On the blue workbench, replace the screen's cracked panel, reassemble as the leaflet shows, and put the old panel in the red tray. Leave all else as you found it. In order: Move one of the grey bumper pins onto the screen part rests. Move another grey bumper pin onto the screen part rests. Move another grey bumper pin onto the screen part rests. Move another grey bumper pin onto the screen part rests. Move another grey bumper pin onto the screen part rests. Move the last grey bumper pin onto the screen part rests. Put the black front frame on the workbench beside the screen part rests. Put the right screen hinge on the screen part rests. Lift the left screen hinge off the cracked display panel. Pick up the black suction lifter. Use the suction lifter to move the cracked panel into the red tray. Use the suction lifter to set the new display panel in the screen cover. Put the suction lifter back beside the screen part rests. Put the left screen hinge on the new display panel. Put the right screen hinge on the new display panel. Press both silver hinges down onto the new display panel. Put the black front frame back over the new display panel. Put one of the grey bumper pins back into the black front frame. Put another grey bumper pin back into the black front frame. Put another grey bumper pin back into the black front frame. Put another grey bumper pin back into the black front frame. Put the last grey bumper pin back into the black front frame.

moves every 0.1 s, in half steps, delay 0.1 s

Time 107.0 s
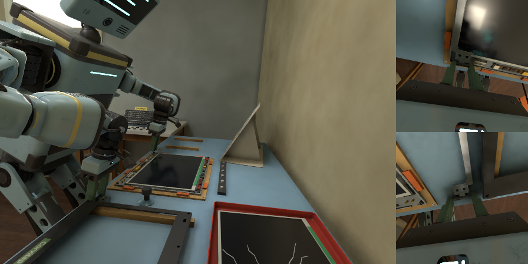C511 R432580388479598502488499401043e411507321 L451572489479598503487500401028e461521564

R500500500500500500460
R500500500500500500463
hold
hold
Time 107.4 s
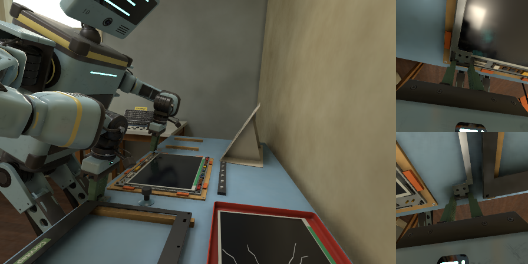C511 R432580388480598502488499401029e411507321 L451572489479598503487500401028e461521564

hold
R500480500
R500460502
R505446511
R510448526e531480510
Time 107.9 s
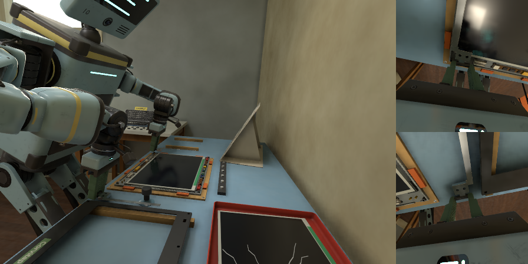C511 R432576388480598502488499401029e410505320 L451572489479598503487500401028e461521564

R523466556
R532488581
R537498594
R536502590
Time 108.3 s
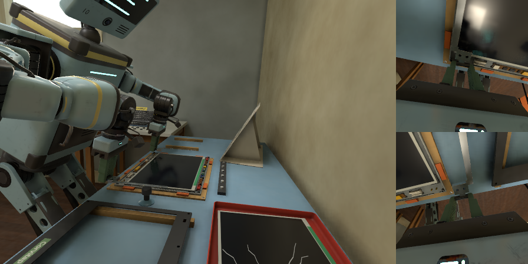C511 R437569399480598502488499401029e423505327 L451572489479598503487501401028e461521564

R525512566
R515520540e534510535
R506516517e514504515
hold
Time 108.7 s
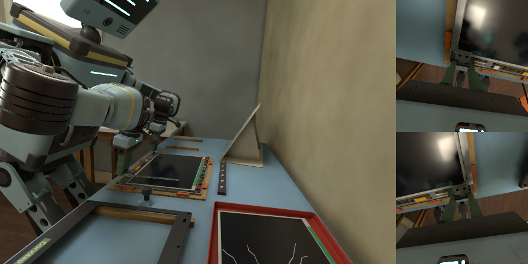C511 R443571414479598502488499401029e437509339 L451572489479598503487500401028e461521564

hold
hold
hold
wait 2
R488506501 L486506503
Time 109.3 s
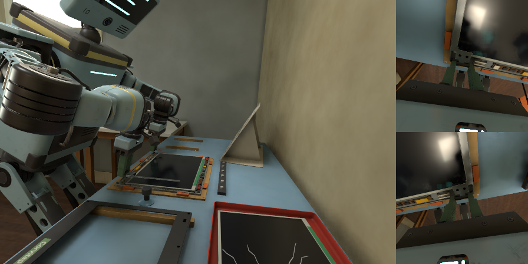C511 R443572415480598502488500401029e437509339 L451572489479598503487500401028e461521564

R476512503 L475514506
R468518503 L469518507
R470520503500502500500 L471520506
R480520502 L480520504
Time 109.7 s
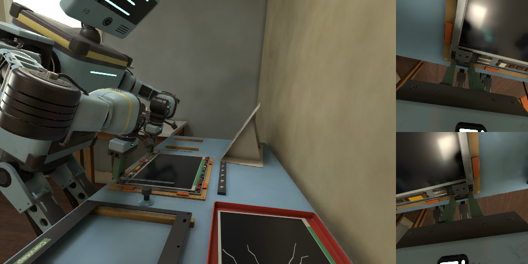C511 R437575415480598502487500401029e436512339 L445576490479598503487500401028e459523566

R492516502 L492518502
R500510500
hold
hold
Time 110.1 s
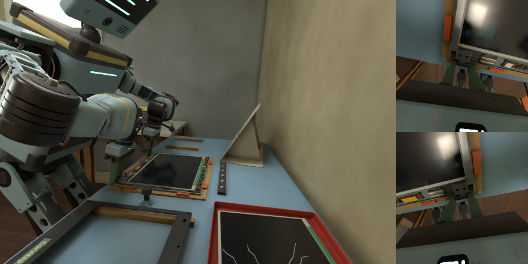C511 R436578415480598502487500401029e435513339 L444578490479598503487500401028e458525566

hold
R500500500500500500510 L500502500500500500510
R500500500500500500509 L500502500500500500509
hold
hold
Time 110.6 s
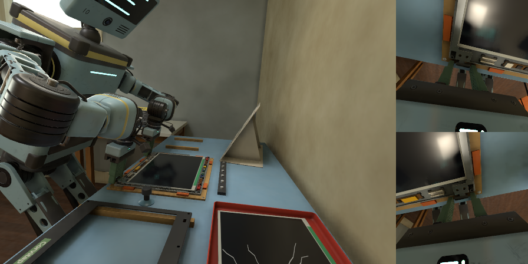C511 R436578415480598502487500401038e435513339 L444579490479598503487500401037e458525566

R500496500 L500494500
R500486500 L500486500
R500480500 L500480500
R500478500 L500480500
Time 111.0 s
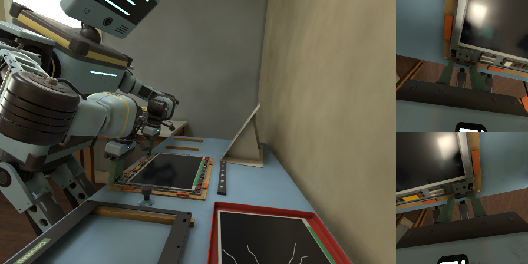C511 R436576415480598502487500401038e435513339 L444577490479598503487500401037e458524566

R504484499500500500462 L504484499500500502462
R509492496 L510490500
R513498495 L516496500500500500500
R515498495 L519498502
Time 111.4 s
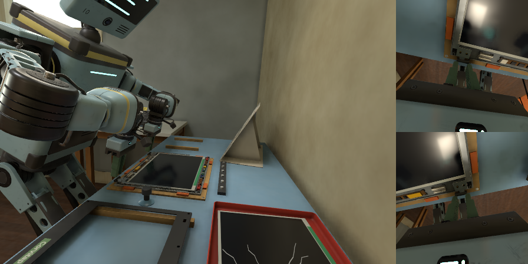C511 R438573415480598502487500401004e436511338 L446574490478598503487500401005e459522566

R515498495 L519498502
R515498495 L516498500
R511506495 L512506499
R506520499 L506518501
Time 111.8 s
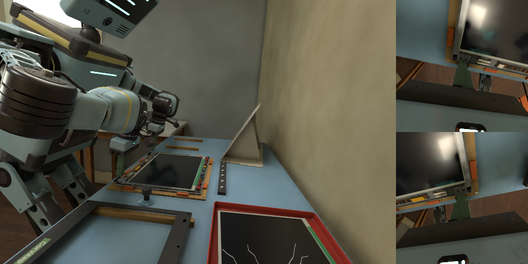C511 R441573414480598502487500401000e435510338 L450574490479598503487500401000e459522566

R502528500 L502526500
R500526500 L500526500
R500520500 L500520500
R500520500 L500520500
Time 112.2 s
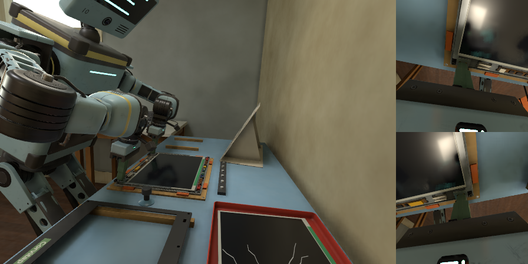C511 R441576414480598502487500401000e435512338 L450577490479598503487500401000e459523566

R500512500e502502502 L500512500
R500500500e504494501 L500500500e504494499
R500494500 L500494500
hold
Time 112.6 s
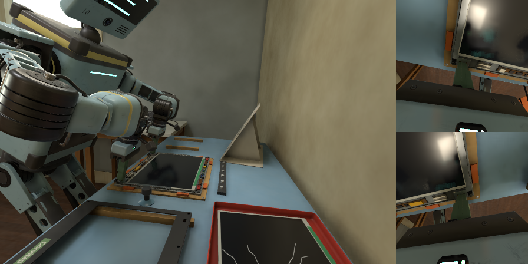C511 R441576414480598502487500401000e436511338 L450576490479598503487501401000e459523566

hold
hold
hold
R500480492 L506478499
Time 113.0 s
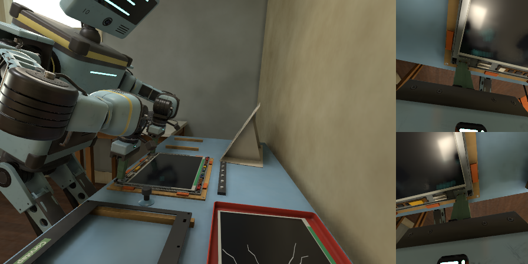C511 R441575414480598502487500401000e436511338 L450576490479598503487500401000e459522566

R498464482500498498540 L518458496
R495470468502486498540 L552460484499500496500
R495488458502472498540 L587476475500500492500
R494498446503464497535 L606484470500500492500
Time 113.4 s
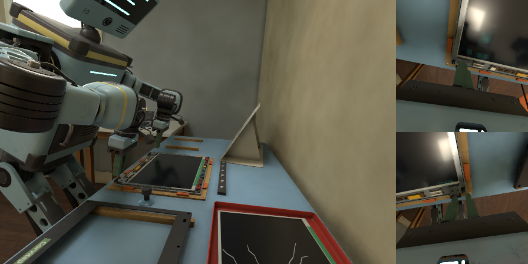C511 R440570409481598502494500400027e433508335 L457569488480598503487500401000e461519565

R494500436503462495500 L610486472498500492500
R491500432503464495500 L608488470498500490500e527480463
R491500432503464495500 L608488470498500490500e528478459
R493500432503462497500 L608488470498500490500
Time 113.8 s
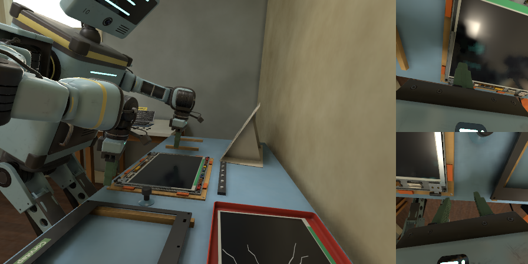C511 R438570395484599499521502402054e422504326 L481566482486599502487500401000e467515557

R493500432503462497500 L610488470498500490500
R492500434503464495500 L610486470500500490500
R492500434503464495500 L608486470500502490500
R492500434503462495500 L608486470498502490500
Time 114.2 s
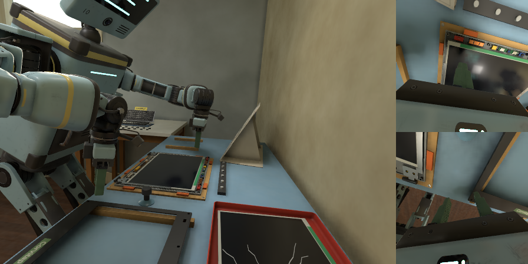C511 R437570381487599497547504412054e407501319 L504563475492600501487500401000e473512546

R494500434503462495500 L607490472498500490500e520476434
R494500434503464495500 L587490477498500490500
R493500432503464495500 L564492482
R491500432503462495500 L535496490499500496500
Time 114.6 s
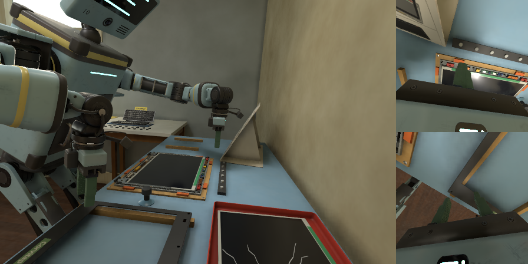C511 R435569366491600497569504428054e391497314 L524561470498600499487499401000e477507532

R492500434501462496500
R494500434501464496500
R494500436503464495500
R493500438503462495500
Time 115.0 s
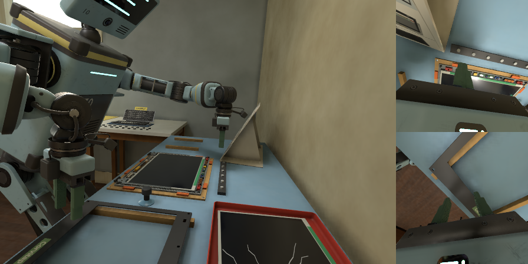C511 R433569351495600497588503453054e374493313 L527561469499600499487499401000e478507529

R493500442503462495500
R495504440503464495500
R494508438501468496500e460496505
R494510444501472496500e468500505
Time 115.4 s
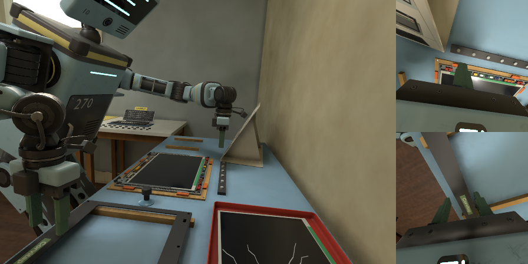C511 R431570338498600498597501477054e364491314 L527561469499600499487499401000e478507529

R494510456502476498500
R497506476
R498504492500496500500
hold
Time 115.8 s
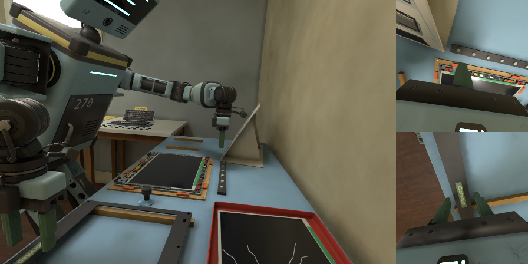C511 R431572332499600499599501488054e361491315 L527561469499600499487499401000e478507529

hold
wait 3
R500508498
R498518498
R498520498
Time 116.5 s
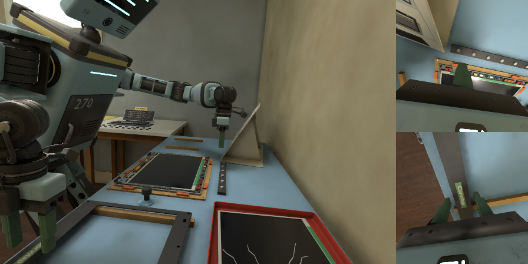C511 R431573331500600499599500488054e361491315 L527561469499600499487499401000e478507529

R500516500
R500510500
R500504500
hold
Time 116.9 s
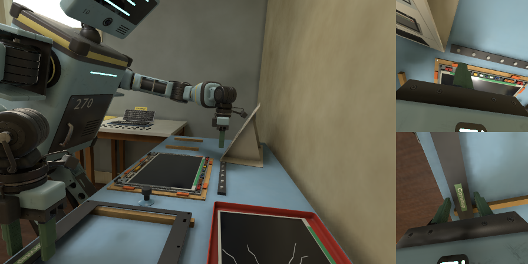C511 R430576331500600499599500488054e362491315 L527561469499600499487499401000e478507529

R500500500500500500460
R500500500500500500460
R500500500500500500460
R500500500500500500460
hold
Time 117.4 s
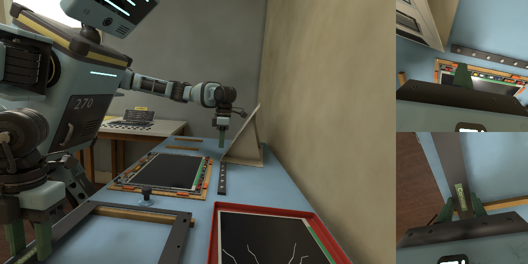C511 R430576331500600499599500488040e362491315 L527561469499600499487499401000e478507529

hold
R500480500
R501460504
R507452521
R513458542
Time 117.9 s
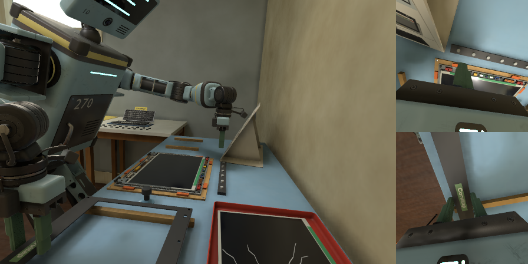C511 R430572332499600499599501488039e361490315 L527561469499600499487499401000e478507529

R522474573
R527490596
R530500608
R530500606
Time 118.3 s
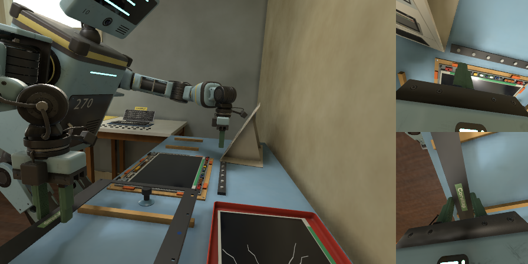C511 R436566349500600498599500488039e373493313 L527561469499600499487499401000e478507529

R528500607
R528500607e610516508
R526500607e619512519
R526498607
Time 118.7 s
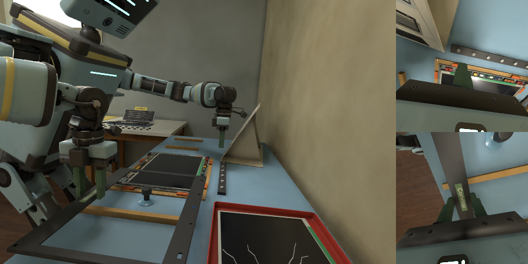C511 R441566369500600499599500488039e390496314 L527561469499600499487499401000e478506529

R520500608
R518500609
R514500610
R510500608e611516574
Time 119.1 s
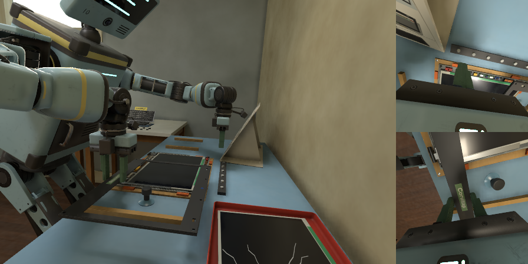C511 R446566392500600499599499488039e417500322 L527561469499600499487499401000e478506529

R506498609
R504498610
R504500610
R504500610
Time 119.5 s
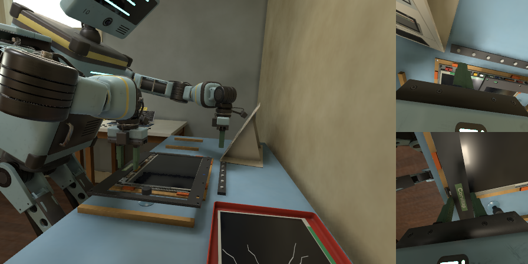C511 R448566418500600499599499488039e444506346 L527561469499600499487499401000e478506529

R504500610e567512608
R503500608
R504504602
R503512587
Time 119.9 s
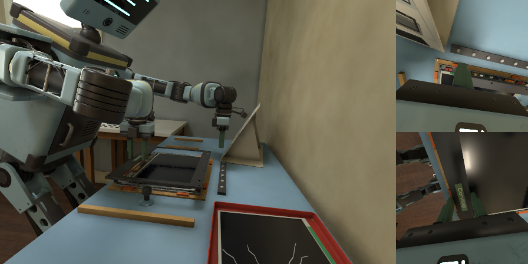C511 R449566442500600499599500488039e456509369 L527561469499600499487499401000e478507529

R501526553
R502534518
R500524500
hold
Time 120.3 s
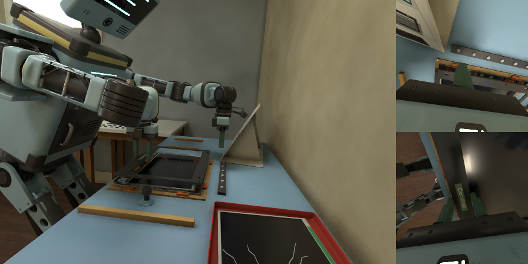C511 R449571452500600499599500488039e457512376 L527561469499600499487499401000e478507529

hold
hold
hold
hold
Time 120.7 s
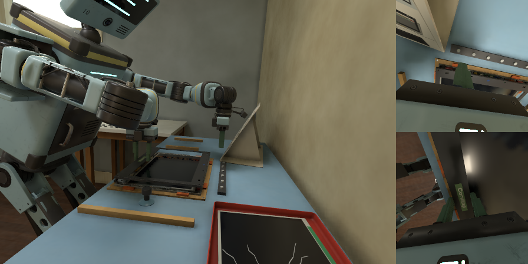C511 R449572451500600500599499488039e457513375 L527561469499600499487499401000e478507529

hold
R502510500 L491504488
R502518498 L479508472
R500520498 L463514453
R500516498 L452516439
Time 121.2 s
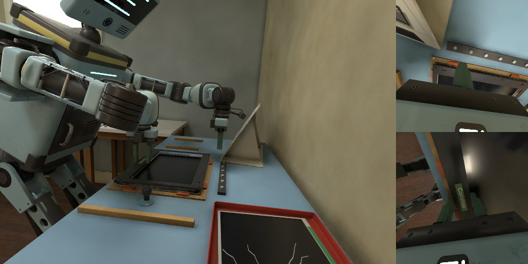C511 R449574451500600500599500488039e457514375 L524562465499600499487499401000e478507527

R500510500 L446520432
L446522432e498510462
L448524434
L454526440
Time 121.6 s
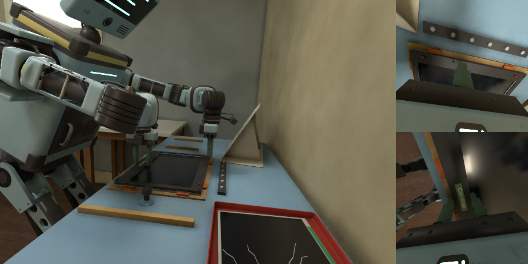C511 R449576451500600500599500487039e456515375 L513566451499600500487499401000e477511521

L467534462
L486534483
L497522497
hold
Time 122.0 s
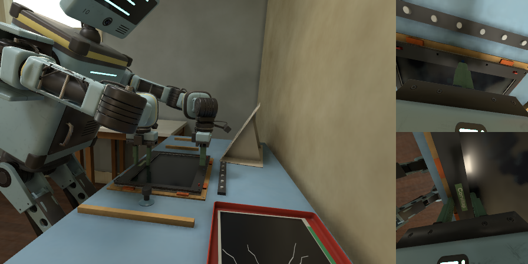C511 R449576451500600500599500488039e456515375 L507573444499600500487499401000e475515515

hold
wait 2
L502512500
L502524500
R500502500 L500528500
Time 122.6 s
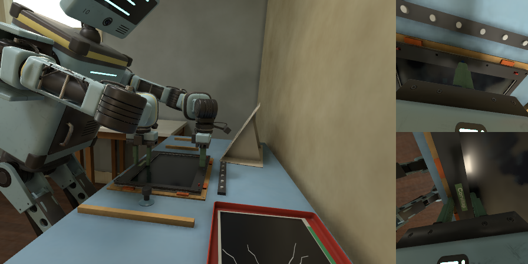C511 R449576451500600500599499488039e456515375 L507575444499600499487499401000e475516514

R500506500 L500520498
R500506500 L498516498
R500508500 L498514500
L500506500500500500500
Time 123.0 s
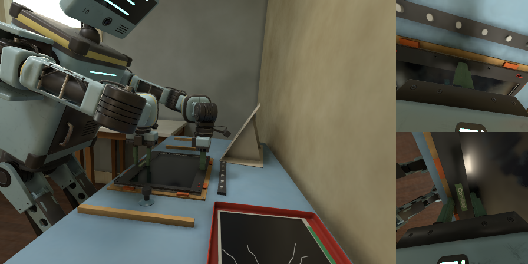C511 R449577451501600500599499487039e456515375 L507577444499600499487499401000e475517514

L500498498
R500502500 L500496498
R500498500
hold
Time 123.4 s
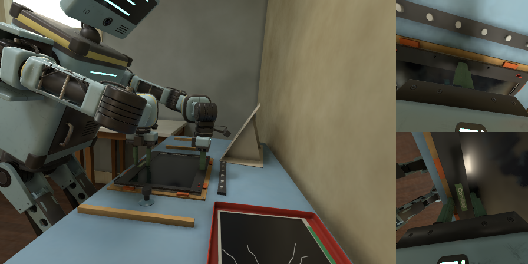C511 R449577451501600500599499487039e456515375 L507576444499600500487500401000e475516514

L500498500
hold
hold
R500498500500500500515
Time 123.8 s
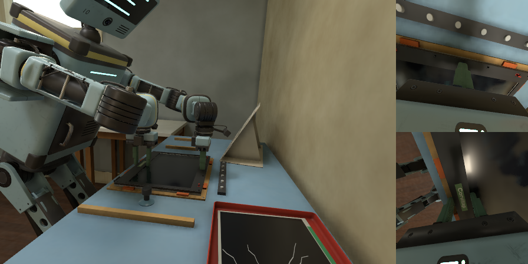C511 R449577451501600500599499487039e456515375 L507576444499600500487499401000e475516514

hold
hold
hold
R502496500 L500498502
R503478497 L503480503
